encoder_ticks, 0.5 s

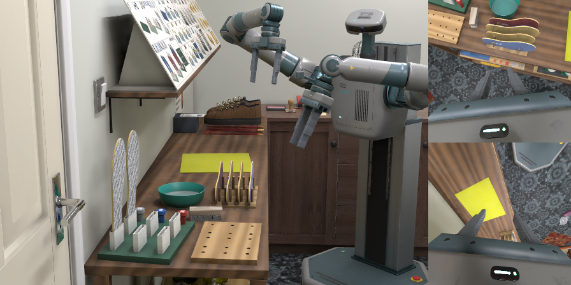R joints 130 41 -88 117 117 -94 -121, 479 -159 1125, 22 6 -97, -33 94 -1, 81. L joints 109 46 -96 91 94 -75 23, 735 275 992, 39 -15 -91, -38 -92 0, 46. Torso joints 562. Base. Camera 2186 1661 1446, -61 -76 -22, -78 63 -1
3524,2510,1043,3377,3384,980,674,81,3291,2577,952,3084,3113,1200,2309,46,562,0,0,2048

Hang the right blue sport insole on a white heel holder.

3523,2509,1043,3376,3384,979,674,81,3290,2577,952,3083,3113,1200,2308,46,562,-6,-19,2056
